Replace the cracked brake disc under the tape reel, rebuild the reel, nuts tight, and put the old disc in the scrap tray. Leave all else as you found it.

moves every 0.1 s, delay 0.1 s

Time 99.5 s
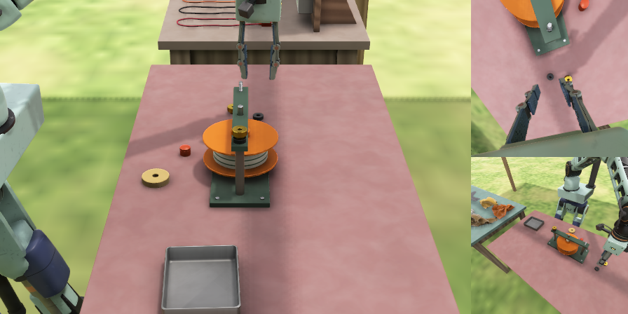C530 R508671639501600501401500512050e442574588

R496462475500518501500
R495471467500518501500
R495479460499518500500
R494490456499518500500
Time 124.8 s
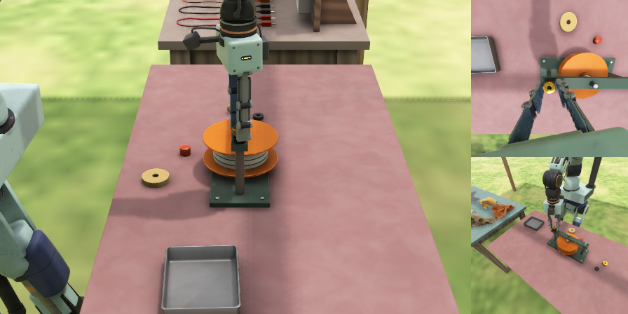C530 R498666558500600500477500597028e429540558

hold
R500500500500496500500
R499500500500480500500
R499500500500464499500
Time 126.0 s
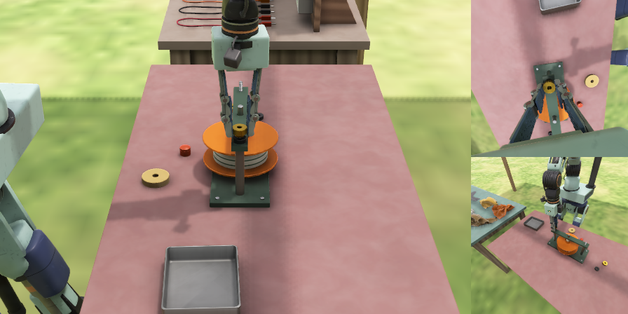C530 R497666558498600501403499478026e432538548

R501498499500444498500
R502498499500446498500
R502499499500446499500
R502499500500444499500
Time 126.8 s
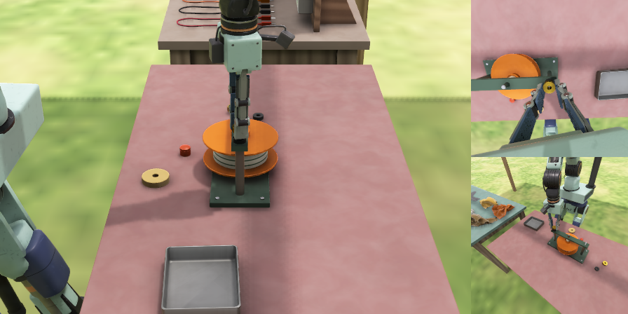C530 R497665558499600500531500405026e434538536

R502499501500445499500
R502499501500445500500
R502499501500445499500e504503482
R501500501500445499500
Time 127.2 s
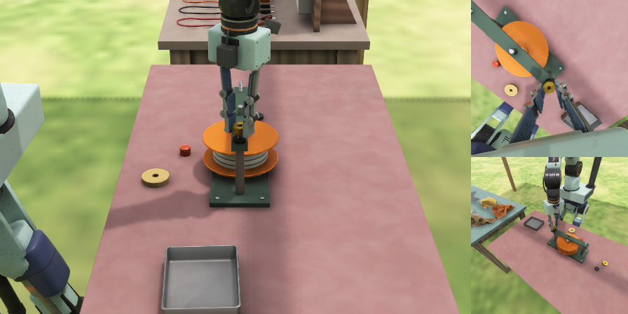C530 R497665557499600499591500459026e436539531

R501500501500446499500
R501500502500445500500
R501500501500445500500
R500500501500445500500
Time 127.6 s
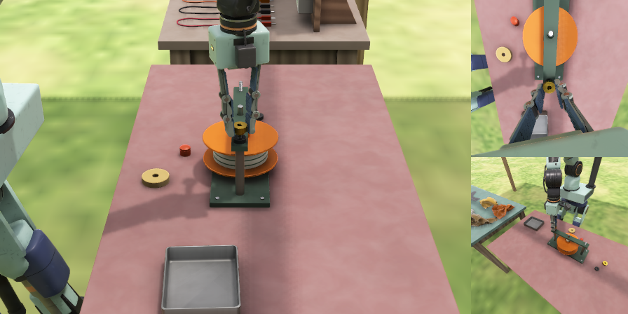C530 R498665558500600499592500540026e437540523

R500500501500446500500
R500500501500445500500
R500500500500445500500
R499500500500446500500
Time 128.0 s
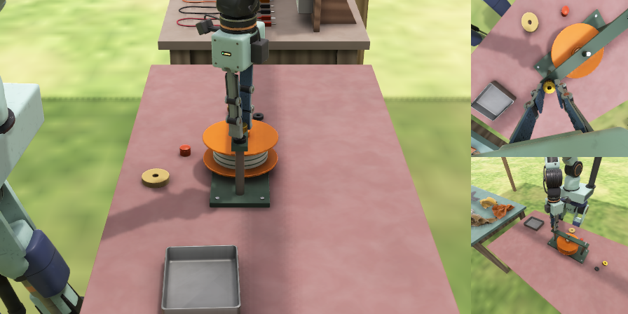C530 R498664558501600499534500594026e440543516

R499500500500453500500
R500500500500462500500
R500500500500479501500
hold
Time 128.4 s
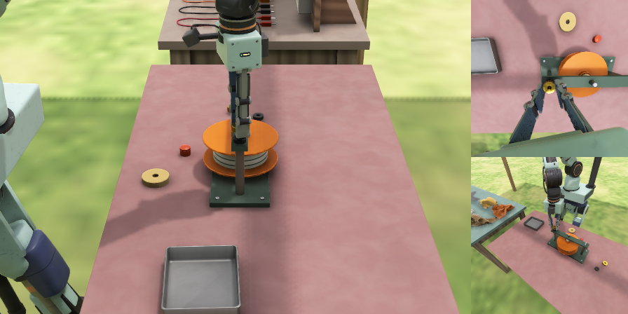C530 R498664558501600500471500596026e441546509

hold
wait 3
R499499500
hold
hold
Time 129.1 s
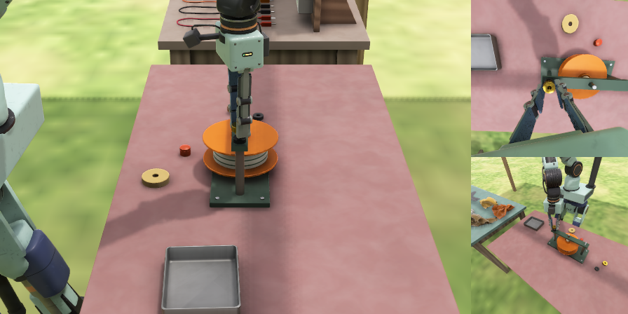C530 R498664558501600500469500595026e442547508

hold
R499494499500504500500
R499487498500508500500
R497486494500512500500
R495490488500515500500
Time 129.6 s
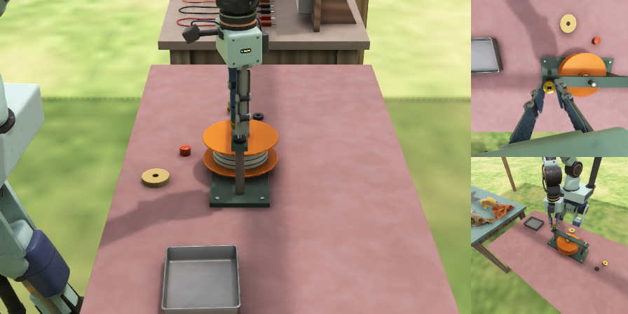C530 R497662558501600500475500597026e440545509

R491494476500516500500
R488498465500517500500
R485505458500516500500
R484513455500516501500
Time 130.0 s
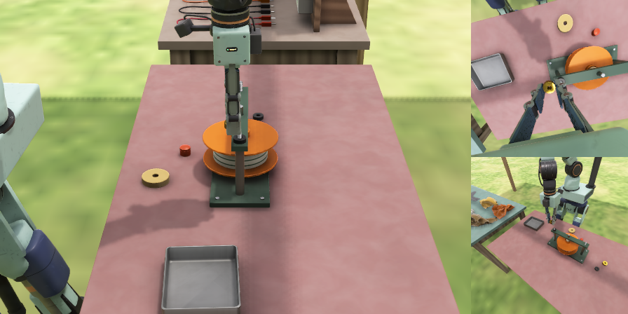C530 R494659548501600500498500600026e432540507

R487525462500516501500
R490538471499517500500
R493546480499517500500
R495549487500516500500
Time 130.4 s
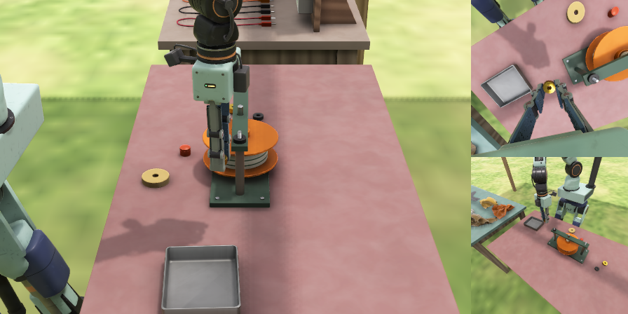C530 R488669531500600500523500597026e430540502

R497549492500513500500
R499546496499509499500
R500538499499505499500
R500531500
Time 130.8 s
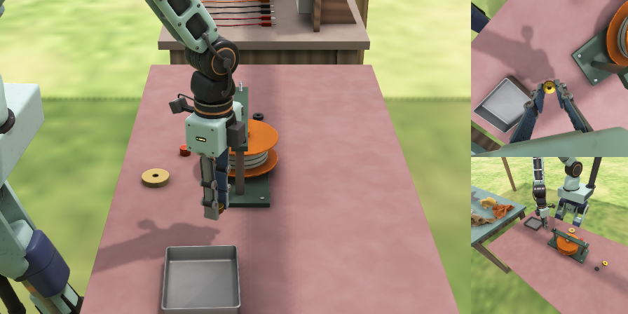C530 R487691527500600500542500591026e442549502

R500520499
R500511499
R500504500
hold
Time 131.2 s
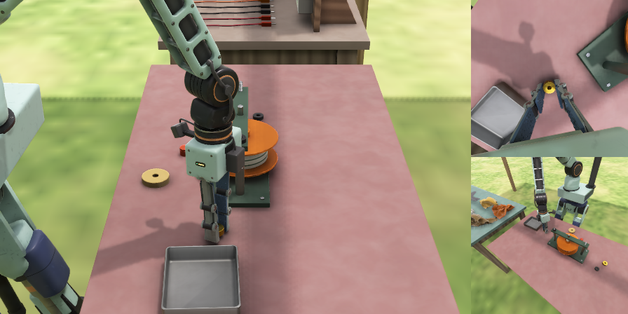C530 R487700527501600500543500590026e448555504

hold
R500500500500500500519
R500500500500500500524
hold
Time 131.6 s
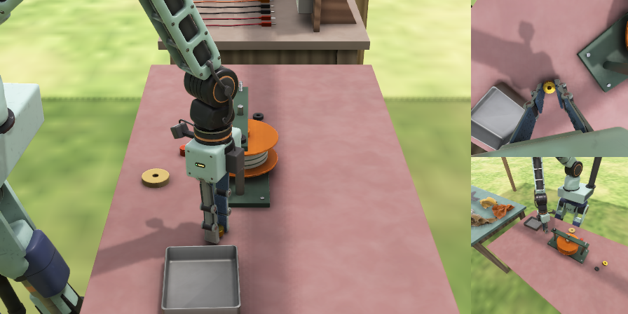C530 R487700527501600500543500590028e448554504

hold
hold
R500498500
R500493500500502500500
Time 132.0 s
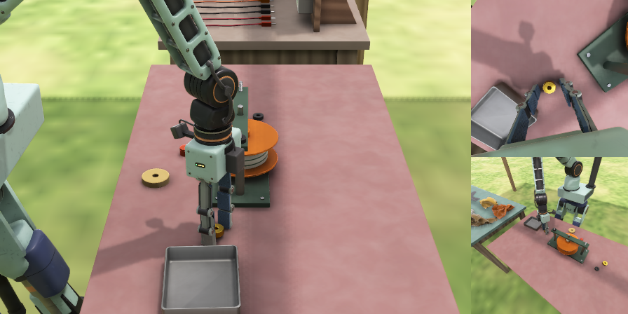C530 R487700527501600500543500590050e448555504

R500485500500504500500
R500472501500506500500
R501460502500507500496
R501452504500508500500
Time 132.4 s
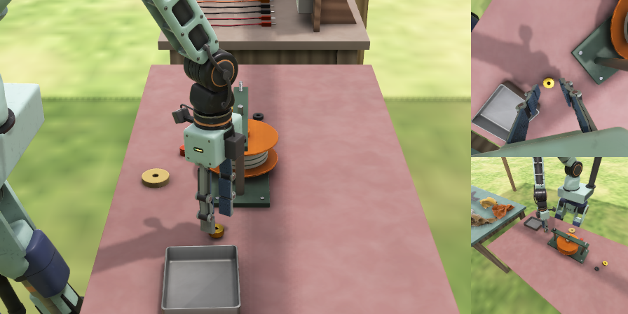C530 R487691527501600500550500587050e444550504

R502450507500508500500
R504450513501508501500
R506453518501508501500
R509459527500508501500
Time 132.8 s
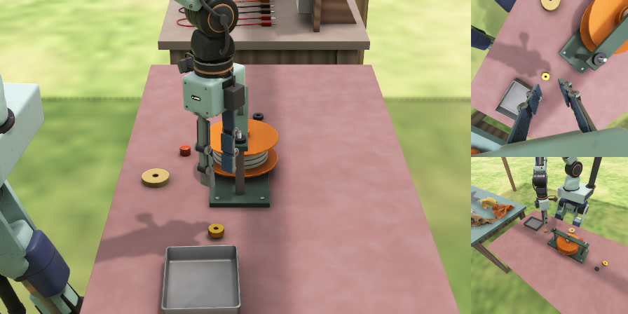C530 R488670532501600500560500580046e431539506

R512466535500508501500
R516478542500508500500
R517491545501508500500
R515503541501507500500
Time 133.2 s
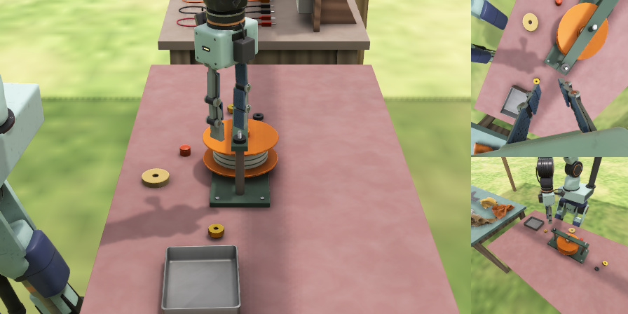C530 R493657547501600499569500572046e428536514

R511513530500505500500
R506521515
R502525505
R500520500
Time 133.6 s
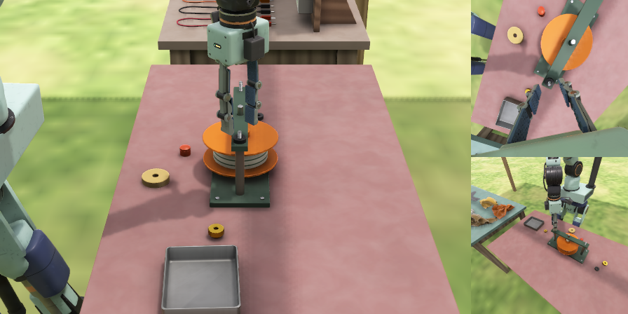C530 R497664558500600499574501568046e437541519

R499512500501500500500
R500506500
hold
hold
